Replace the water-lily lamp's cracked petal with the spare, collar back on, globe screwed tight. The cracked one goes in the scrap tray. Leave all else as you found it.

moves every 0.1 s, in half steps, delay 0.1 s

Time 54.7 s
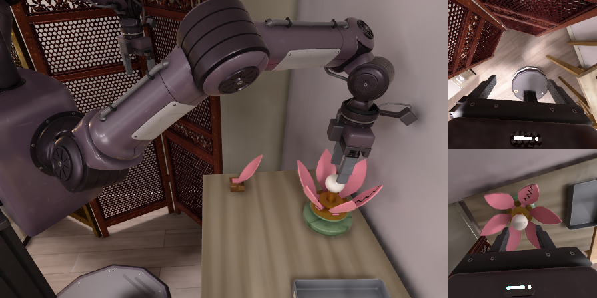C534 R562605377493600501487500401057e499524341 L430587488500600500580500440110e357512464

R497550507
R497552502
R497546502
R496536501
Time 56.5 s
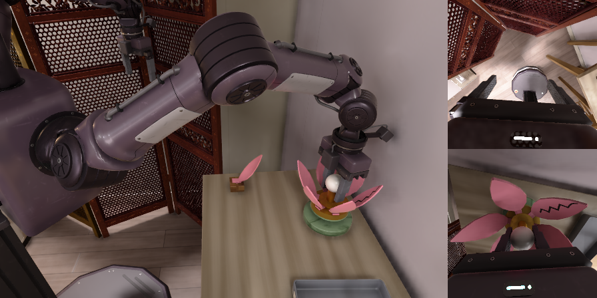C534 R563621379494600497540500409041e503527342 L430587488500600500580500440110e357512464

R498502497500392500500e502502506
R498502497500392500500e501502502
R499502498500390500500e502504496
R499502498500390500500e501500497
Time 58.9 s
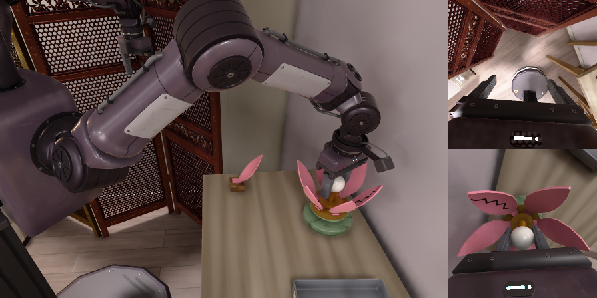C534 R563621379495600506420500440041e498522342 L430587489500600500580500440110e357512464

R497498495500438500510
R498498497500466500509
hold
hold
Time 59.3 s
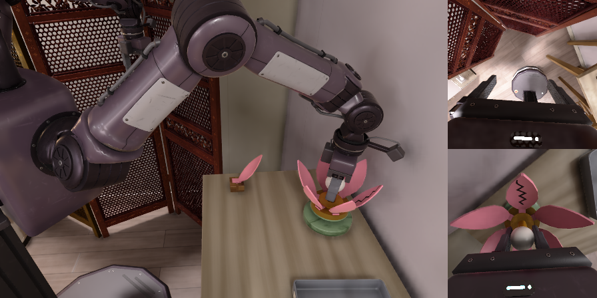C534 R563621379493600503457500410041e496520347 L430587489500600500580500440110e357512464

hold
hold
hold
hold
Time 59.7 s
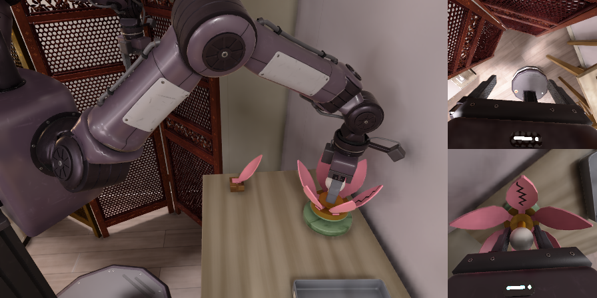C534 R563621379493600503457500410050e496520347 L430587488500600500580500440110e357512464

hold
hold
R497498499502546499500
R498498501502592499500
R497496499500606500500
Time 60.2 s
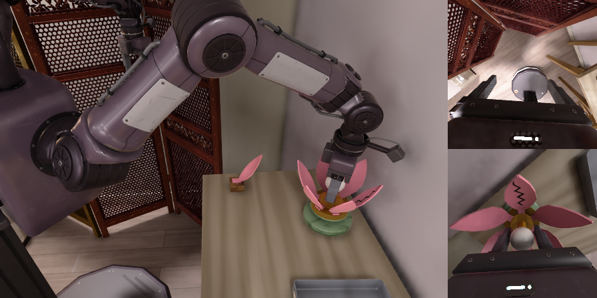C534 R563621379494600504445500417050e497520345 L430587489500600500580500440110e357512464

R498496501500608500500
R498498501500608500500e516528463
R500498500500608500500
R500498500500608500500
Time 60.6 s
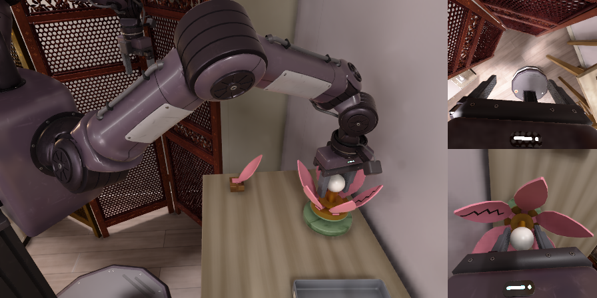C534 R563621379499600507401500485050e499525336 L430587488500600500580500440110e357512464

R499498498500608500500
R499496498500606500500
R499496498500606500500
R498498497500608500500
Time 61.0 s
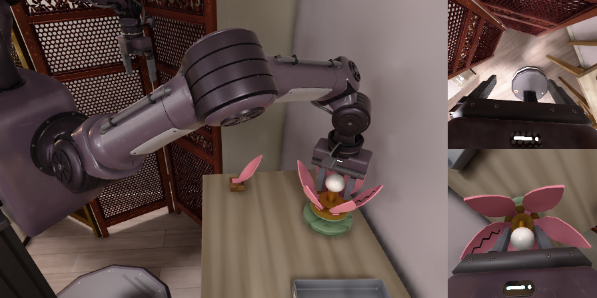C534 R563620379505600506422500563050e501530330 L430587488500600500580500440110e357512464

R498498497500608500500
R499498498500608500500
R496498498500608500500e509506518
R496498498500608500500e502492525
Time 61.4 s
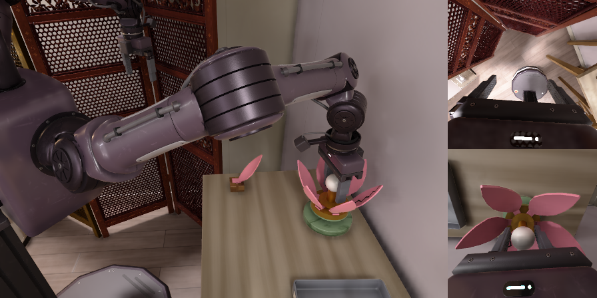C534 R564620379507600501494500600050e504534329 L430587488500600500580500440110e357512464

R496498498500608500500e503490529
R496498498500608500500e503492529
R494498499500608500500e503490529
R496496498500608500500e503496527
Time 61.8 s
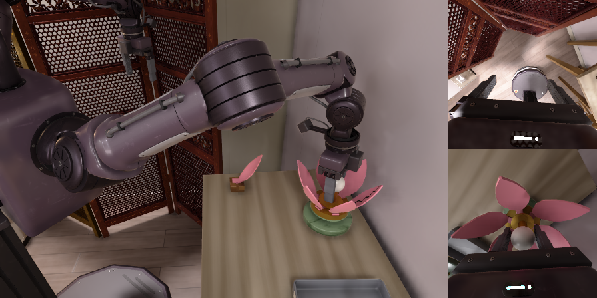C534 R563621378505600495570500571050e504533334 L430587488500600500580500440110e357512464

R496498498500608500500e505498526 L497500499
R494498499500608500500e502496525
R496496501500608500500
R494498499500606500500e504504514
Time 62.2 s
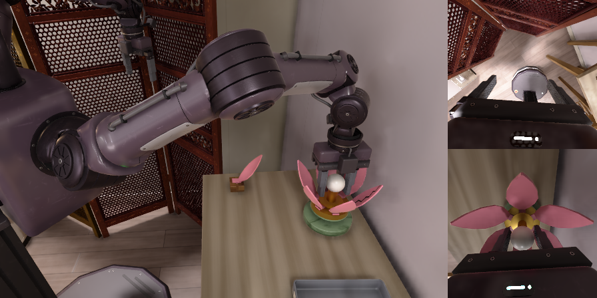C534 R563620378500600493600500496050e504531338 L430587488500600500580500440110e357512464

R496498501502606499500e501498512
R496496501502600499500e503502505
R496496501500586500487
R497498499500552500500e503504505
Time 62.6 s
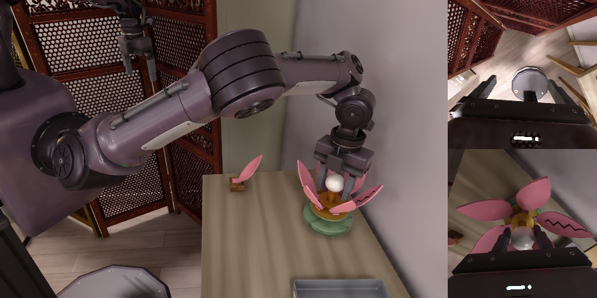C534 R563620378495600496566500425050e505532339 L430587488500600500580500440110e357512464

hold
hold
R497496499500500500500
R496498498
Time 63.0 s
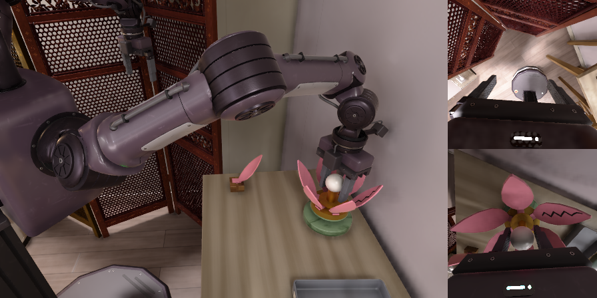C534 R563620379494600497547500412042e505532339 L430587488500600500580500440110e357512464

R496498498500492500500
R498498497500454500495
R498500497500412500500
R499502498500394500500
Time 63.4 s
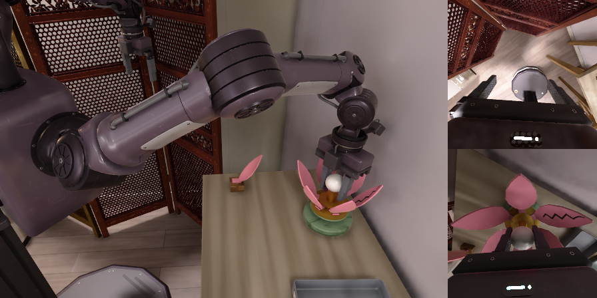C534 R563620379495600496560500420041e505531340 L430587489500600500580500440110e357512464

R499502498500392500500
R499502498499392498500
R499502498499392498500e493490500
R499502498499392498500e498500489
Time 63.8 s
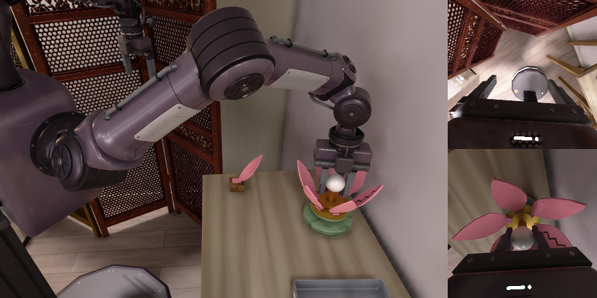C534 R563620378499600493599500490041e501526343 L430587488500600500580500440110e357512464

R499502498499392498500e498502487
R497502499499392498500
R497502499500392500500e497500485
R497502499500392500500
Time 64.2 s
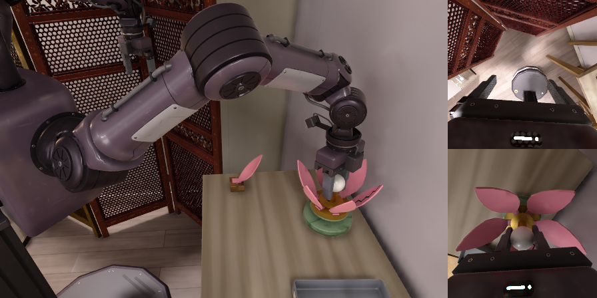C534 R564620378505600495574500567041e500525340 L430587488500600500580500440110e357512464

R496502501502392499500e497498488
R496502501500392500500e497498488
R496502501500392500500e498500489
R496502501500392500500
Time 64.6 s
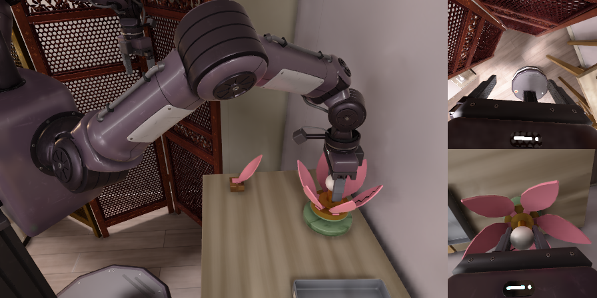C534 R564620379507600500500500600041e499524337 L430587488500600500580500440110e357512464

R494502499500392500500e499502496
R494502499500392500500
R494502499500392500500e502502503
R494502499500392500500e507506503
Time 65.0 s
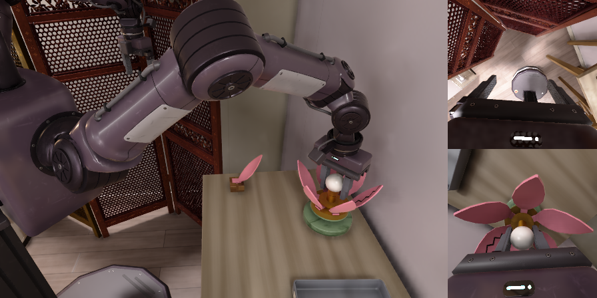C534 R564620379505600505426500567041e497523336 L430587489500600500580500440110e357512464

R493502497500392500500e507504510
R493502497500392500500e506502516
R493502497500392500500e507504517
R495502496500392500500
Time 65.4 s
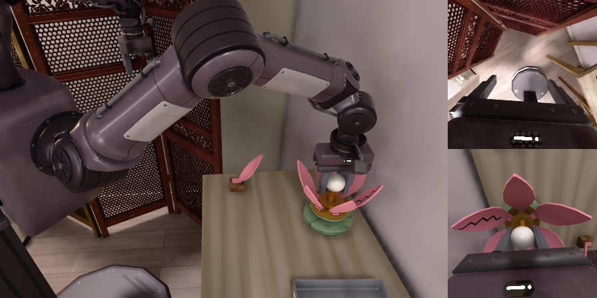C534 R563620380500600507400500490041e498523337 L430587489500600500580500440110e357512464

R495502496500394500500
R495500496499402498500
R495498496499414498510
R495498496500448500509
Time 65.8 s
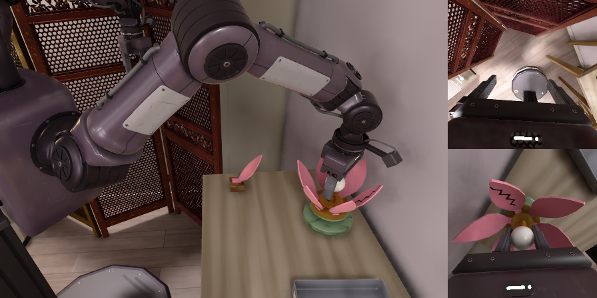C534 R563620379495600505438500422041e497520345 L430587489500600500580500440110e357512464

R496498498500482500500
hold
hold
hold
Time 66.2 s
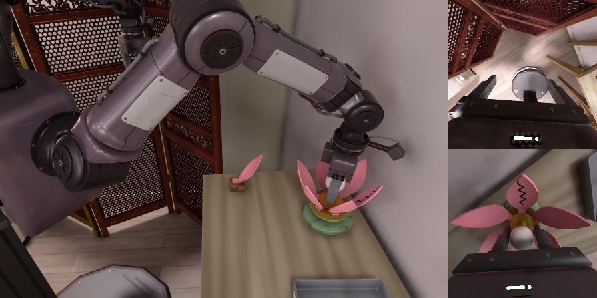C534 R562620379493600503458500409050e496519347 L430587488500600500580500440110e357512464

hold
hold
hold
R499498498500548500500e512514478
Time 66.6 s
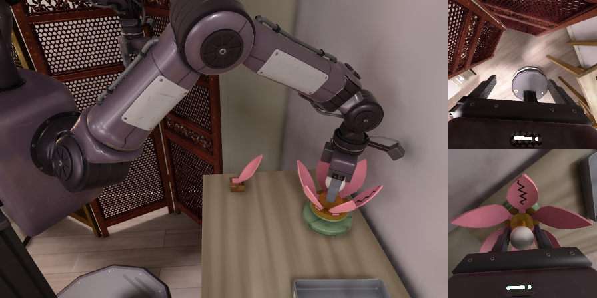C534 R562620379494600503458500409050e496519348 L430587489500600500580500440110e357512464

R500498500500594500500
R498498501500606500500
R498498501500606500500
R498496501500608500500
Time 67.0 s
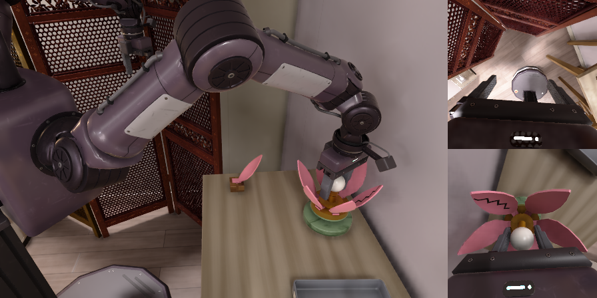C534 R563620379497600506411500455050e498522340 L430587488500600500580500440110e357512464

R500498500500608500500
R500498500499606498500
R499498498500608500500
R499498498500608500500
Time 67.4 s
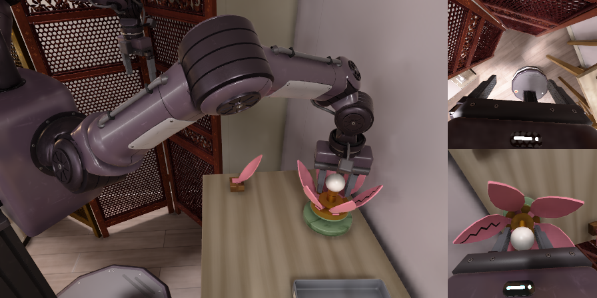C534 R563620379503600506407500536050e500527333 L430587488500600500580500440110e357512464

R499498498500608500500
R498498497500608500500
R498498497500608500500
R499498498500606500500
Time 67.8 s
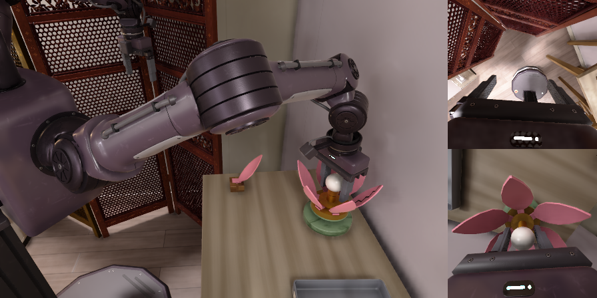C534 R564620379506600503464500593050e502532329 L430587488500600500580500440110e357512464

R496498498500606500500e509504518
R496498498500608500500e504494524
R496496498499608498500e503492529
R496496498500608500500e503492529
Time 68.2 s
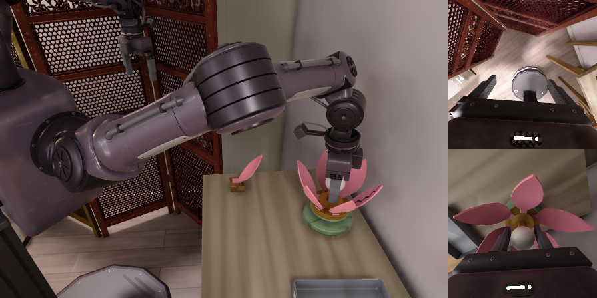C534 R564620378506600497545500589050e504533331 L430587488500600500580500440110e357512464

R496498498500608500500e503492529
R496498498500608500500e506498527
R494498499500608500500e505500526
R494498499500608500500e502496525
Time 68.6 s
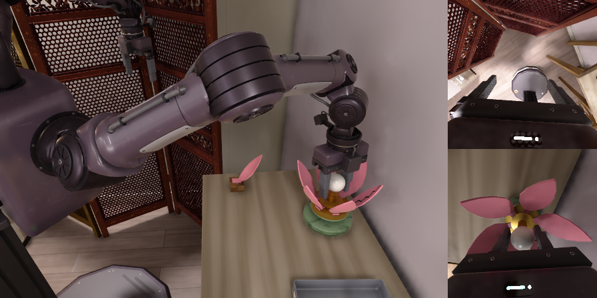C534 R563620378502600493596500527050e504532336 L430587488500600500580500440110e357512464

R496498501500608500500
R496498501500608500500e504504514
R496498498502606499500e501498512
R497496499500598500500
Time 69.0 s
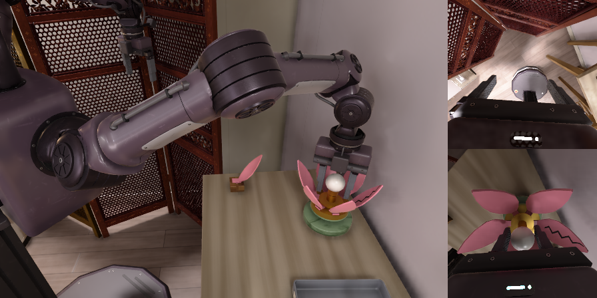C534 R563620378496600494584500446050e505532339 L430587488500600500580500440110e357512464

R496496501500586500493e505506504
R496500501500550500500
R497498499500516500500
hold
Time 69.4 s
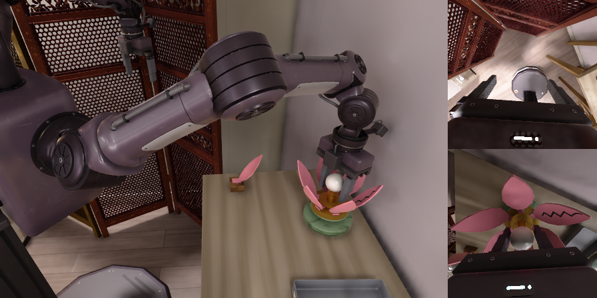C534 R563620378494600497548500412048e505532339 L430587488500600500580500440110e357512464

R497498499500500500493
hold
R499498498499492498500
R499498498501454497500
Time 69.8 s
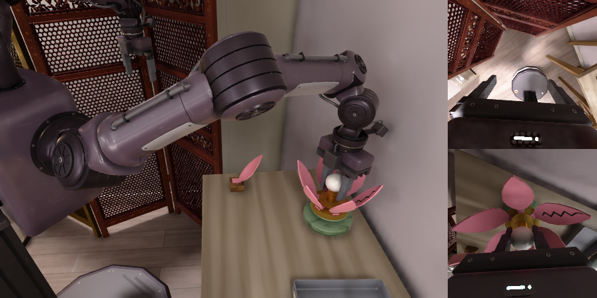C534 R563620379494600497548500412041e505533339 L430587489500600500580500440110e357512464

R498500497499412498493
R498502497499394498504
R499502498499392498500
R499502498499392498500
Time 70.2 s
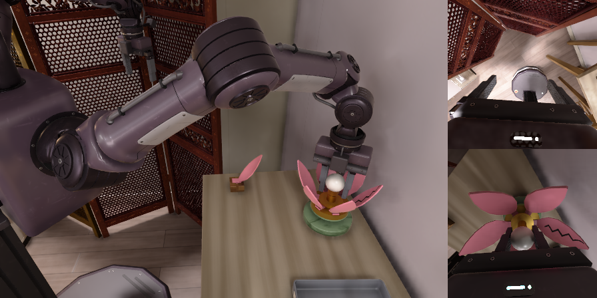C534 R563620378497600494592500460041e503529341 L430587489500600500580500440110e357512464

R499502498499392498500e492488506
R499502498499392498500e497496495
R499502498499392498500e498500489
R499502498499392498500e495498489
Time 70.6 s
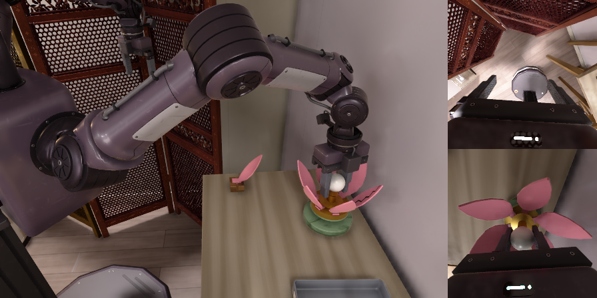C534 R563620378503600494591500541041e501526341 L430587488500600500580500440110e357512464

R499502498499392498500e497500485
R498502501499392498500
R498502501500392500500e497498488
R498502501502392499500
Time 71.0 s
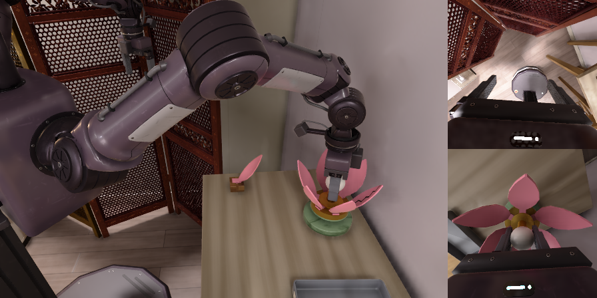C534 R564620379507600498531500595041e499524338 L430587488500600500580500440110e357512464

R497502499502392499500e494498492
R497502499500392500500e498500494
R496502501500392500500e503504493
R496502501500392500500
